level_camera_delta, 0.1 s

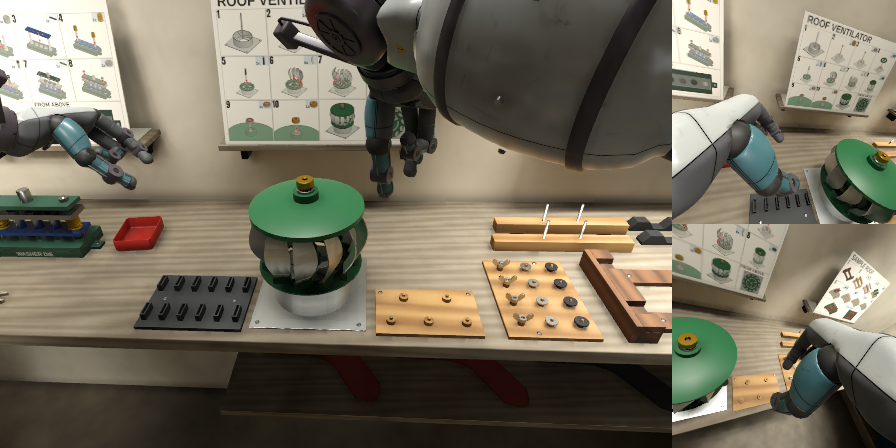R 77 268 528, -1 100 0, 61 0 79, 27, tips 21 25 153, 22 91 154, 9 54 93. L -342 306 655, 71 70 4, 4 2 -100, 40, tips 21 -17 154, 21 -99 155, 9 -54 93. Base. Camera 574, -2 55 84, 100 3 0

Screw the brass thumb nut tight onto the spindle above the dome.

done
